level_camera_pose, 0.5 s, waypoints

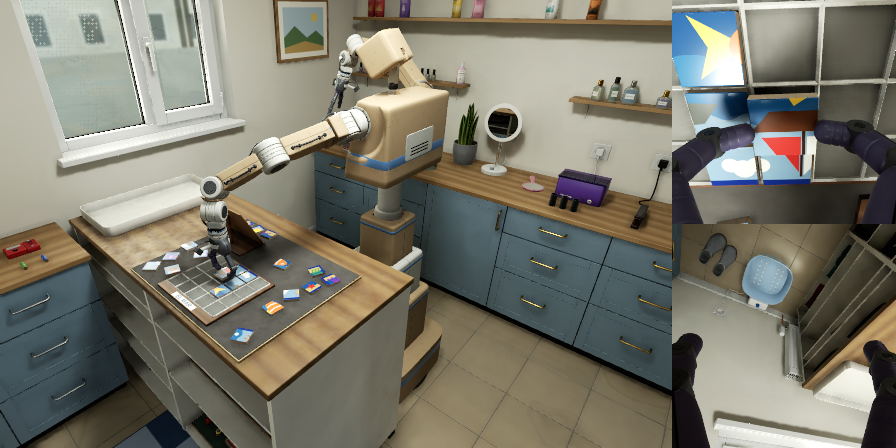R -9 428 1974, -28 96 10, -32 0 -95, 126, tips 0 -74 146, 0 74 147. L -379 789 1122, 0 100 1, -75 -1 66, 42, tips 0 30 131, 0 -29 131. Base. Camera 1675, 0 47 88, 100 0 0
R498607743472596510468500405126t500500500i500500500 L405697531500600501425499566042t500500500i500500500 B500500500

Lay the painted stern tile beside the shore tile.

R498607743472596509468500405126 L405698530500600500426500567028t500482490i500526486
